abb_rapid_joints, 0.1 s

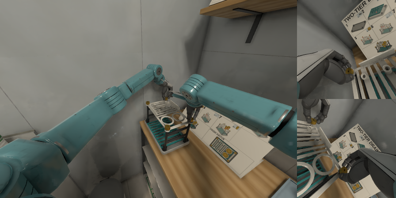R joints 111 -11 -91 56 61 -86 81, 621 87 187, 0 0 -100, 98 -21 0, 20, tips 14 28 124, 24 63 125, 6 64 125. L joints 97 26 -57 43 67 -69 -5, 747 280 188, 1 0 -100, -96 28 -1, 20, tips 15 -28 125, 24 -63 125, 6 -64 126. Torso joints 210. Base. Head 34 29. Camera 186 51 509, 73 48 -49, 55 -83 0
T_ROB_R: MoveAbsJ [110.5,-11.4,-90.8,56.4,61.5,-86.0,80.8], vmax, fine, tool0;
T_ROB_R: g_MoveTo 20.5;
T_ROB_R: Set_thumb [14.4,28.1,124.3];
T_ROB_R: Set_index [24.2,63.4,125.1];
T_ROB_R: Set_middle [6.0,63.7,125.1];
T_ROB_L: MoveAbsJ [97.2,26.1,-57.5,42.7,66.6,-68.9,-4.8], vmax, fine, tool0;
T_ROB_L: g_MoveTo 20.2;
T_ROB_L: Set_thumb [15.2,-28.2,124.5];
T_ROB_L: Set_index [24.3,-62.9,125.3];
T_ROB_L: Set_middle [6.1,-64.0,125.6];
Set_torso [210.0];
Set_base [0.0,0.0,0.0];
Set_head [33.7,29.3];

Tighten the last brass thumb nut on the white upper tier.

T_ROB_R: MoveAbsJ [111.3,-7.8,-91.4,61.0,63.5,-81.4,75.4], vmax, fine, tool0;
T_ROB_R: g_MoveTo 25.2;
T_ROB_R: Set_thumb [14.5,24.6,124.3];
T_ROB_R: Set_index [24.2,67.5,125.1];
T_ROB_R: Set_middle [6.0,67.7,125.1];
T_ROB_L: MoveAbsJ [97.2,27.0,-59.4,47.4,61.4,-69.8,7.9], vmax, fine, tool0;
T_ROB_L: g_MoveTo 24.8;
T_ROB_L: Set_thumb [15.2,-24.8,124.5];
T_ROB_L: Set_index [24.3,-67.4,125.3];
T_ROB_L: Set_middle [6.1,-68.0,125.7];
Set_torso [208.7];
Set_base [0.1,0.1,0.0];
